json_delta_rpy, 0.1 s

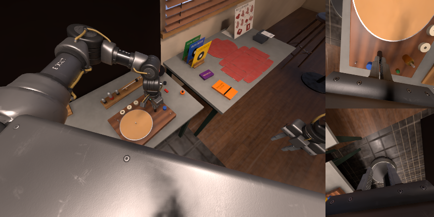R 347 -430 252, -1 0 -100, -71 -70 0, 39. L 457 156 125, -1 0 -100, 54 84 -1, 5. Base. Camera 114 16 751, 47 12 -87, 25 -97 0

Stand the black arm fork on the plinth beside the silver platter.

{"left": {"position": {"x": 0.4, "y": 0.0, "z": -2.0}, "grip": 0.00}}
